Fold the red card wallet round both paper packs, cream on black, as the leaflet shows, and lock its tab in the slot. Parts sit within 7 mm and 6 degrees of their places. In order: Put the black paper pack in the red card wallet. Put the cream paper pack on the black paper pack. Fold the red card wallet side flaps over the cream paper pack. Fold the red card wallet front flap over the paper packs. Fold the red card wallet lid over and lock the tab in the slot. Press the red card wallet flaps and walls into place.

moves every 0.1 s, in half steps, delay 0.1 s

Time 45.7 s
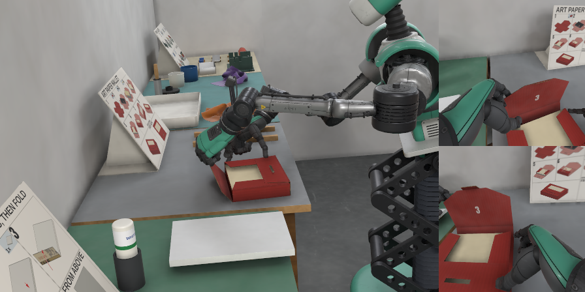C519 R508648654500576435402512514069t516490622i515604624m506544575r490540566l479539559e587638740 L489623602508581558598484509026t515481625i515425626m506456574r490460566l479461560e590587551

L610510510501502504500e607496476
L601536508500500506500
L585554507500500506500i500501499
L559572505500502508500
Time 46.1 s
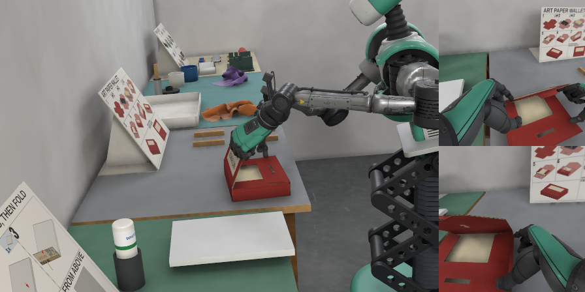C519 R508648654500576435402512514069t516490622i515604624m506544575r490540566l479539559e587638740 L510624604505581558599487510025t515481625i515426626m506456574r490460566l479461560e611586546

L531572502500502514500
L506556500499502516500
Rt495503500 L490534499499500513500
L483516497500500508500
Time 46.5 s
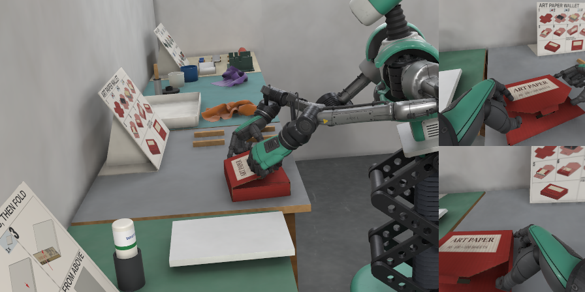C519 R508648654500576435402512514068t516490622i515604624m506544575r490540566l479539559e587638740 L518637605498582558600496509024t515481625i515428625m506456574r490460566l479461560e620585546

L483510497i500499501
L487504499500500503500i500498501
L494504500
hold
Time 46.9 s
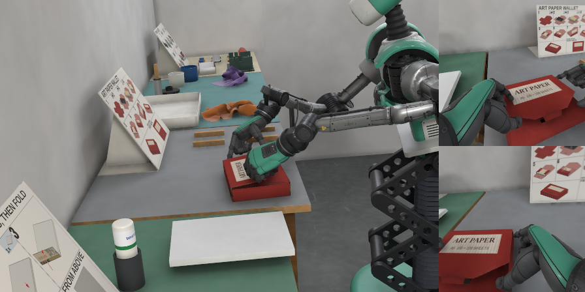C519 R508647654500576435402512514068t516490622i515604624m506544575r490540566l479539559e587638740 L515639605495582558600500509025t515481625i515427625m506456574r490460566l479461560e618585546

Li499498500
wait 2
L496502499
L496504499500500497500
L499506499500500494500i500499500
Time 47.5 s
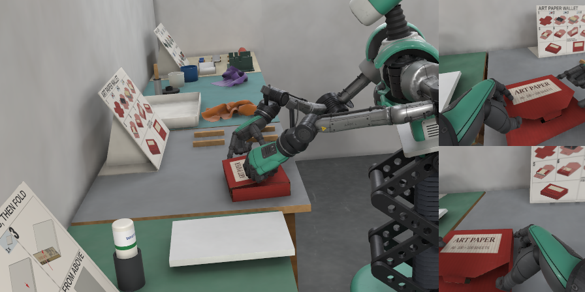C519 R508647654500576435402512514068t516490622i515604624m506544575r490540566l479539559e587638740 L515640605494582557600501509026t515481625i515426625m506456574r490460566l479461560e618585546

L504504501500500492500
L510502501500500489500
L510502501501500487500
L507506501i500501500
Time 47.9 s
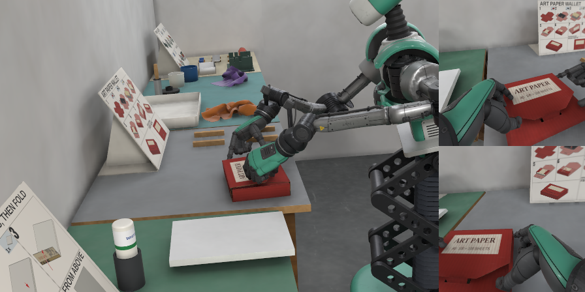C519 R508647654500576435402512514068t516490622i515604624m506544575r490540566l479539559e587638740 L516640605498582557600496509026t515481625i515424625m506456574r490460566l479461560e617585546

L504508501501500496500
L503508500i500502500
hold
L500496500
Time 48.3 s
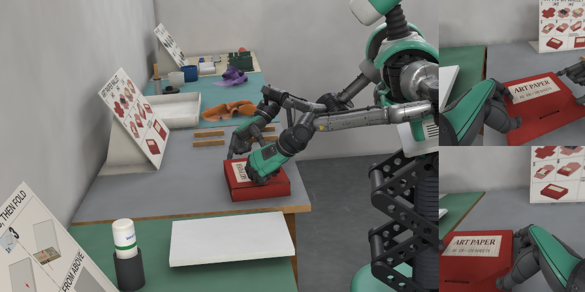C519 R508647654500576435402512514068t516490622i515604624m506544575r490540566l479539559e587638740 L517641605501581558599492509026t515481625i515424625m506456574r490460566l479461560e617585546

L500488500i499503500
L499488501
Li500501500
Li500499500
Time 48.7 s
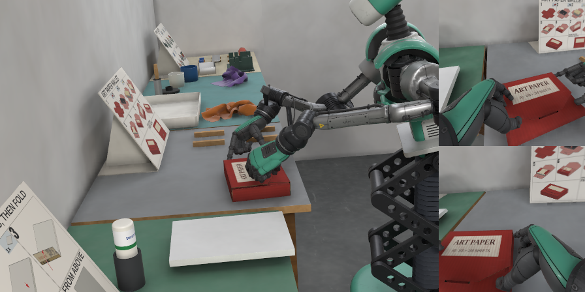C519 R508648654500576435402513514068t516490622i515604624m506544575r490540566l479539559e587638740 L517639605502581558599492509025t515481625i515426625m506456574r490460566l479461560e618585546

hold
hold
R499500501 L500492497
R499492504 L500484494
R499476513 L501470487
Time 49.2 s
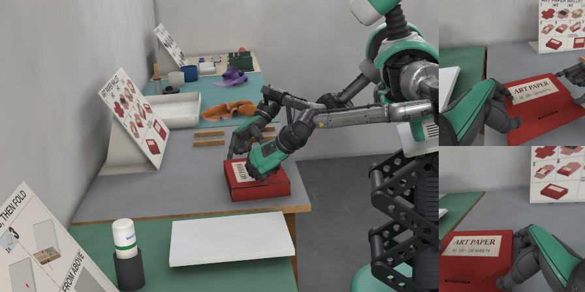C519 R508647654500576435402513514068t516491622i515604624m506544575r490540566l479539559e587638740 L517639605502581558599491509026t515481625i515425626m506456574r490460566l479461560e618585546

R503458523 L504458479
R508440538t502497501e486472540 L514442463e531506502
R512428551t503495501e484460557 L519430452
R514424561e487460557 L523424444
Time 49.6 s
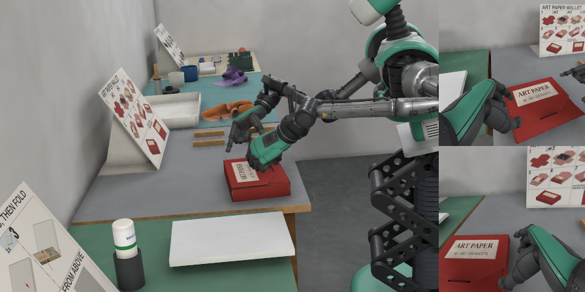C519 R509638659499576435402511515068t512491623i515604624m506544575r490540566l479539559e585635743 L518629599502581558599492509026t515481625i515425626m506456574r490460566l479461560e622585546

R514426561t502498500 L523426444
R511442549 L519442454
R508458532 L512458467
R504478515 L505480483
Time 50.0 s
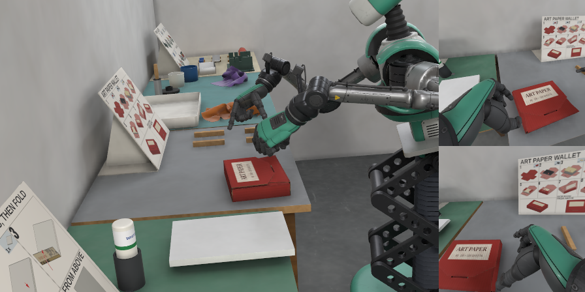C519 R511626669499576435402511515071t515488623i515604624m506544575r490540566l479539559e584629753 L522617590501581558599492509026t515481625i515425626m506456574r490460566l479461560e629586547

L501492493
hold
hold
hold
R491520486 L497528506499500501500
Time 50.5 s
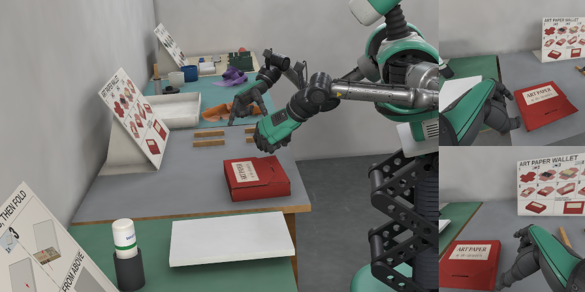C519 R512623671499576435402511515071t515488623i515604624m506544575r490540566l479539559e584628754 L523614588502581558599492509026t515481625i515425626m506456574r490460566l479461560e629586547

R480542469 L495560511497500506500
R471566452 L490592516496500507500
R467572445 L489604517496500510500
R468574447 L490608519496500510500e484504499
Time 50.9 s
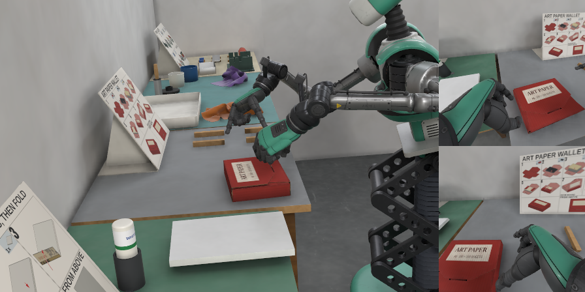C519 R509629668499576436402511515071t515488623i515604624m506544575r490540566l479539559e583630750 L522622589500582557599494509026t515481625i515425626m506456574r490460566l479461560e630586547

R474566452 L493598518494500509500e483508497
R485548469 L495572514e480504497
R494528483 L499544510
R500512494 L501520504
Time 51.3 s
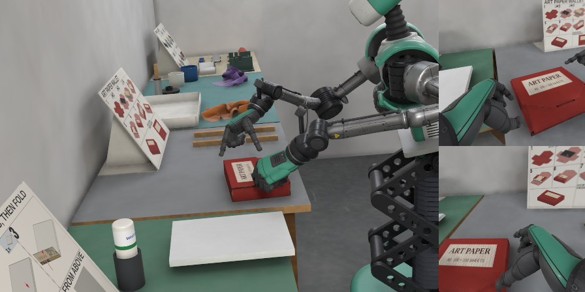C519 R503644657500576436402512514071t515488623i515604624m506544575r490540566l479539559e583633743 L520644593496584554600500508026t515481625i515425626m506456574r490460566l479461560e626586547

L501506501
hold
hold
hold
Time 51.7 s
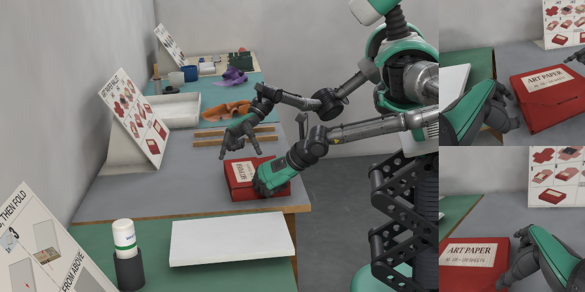C519 R503645656499576435402511515071t515488623i515604624m506544575r490540566l479539559e583633742 L520646593495584554600500509026t515481625i515425626m506456574r490460566l479461560e625586546

hold
hold
L501496501
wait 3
R501504501 L499502501
R500510503
